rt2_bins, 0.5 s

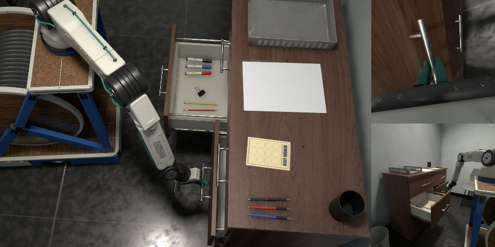R 760 -540 472, 64 -8 -76, -76 9 -65, 12. Camera 649 -1037 2155, 3 42 -91, 100 -5 1

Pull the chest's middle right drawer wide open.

0 41 138 128 128 128 128 255
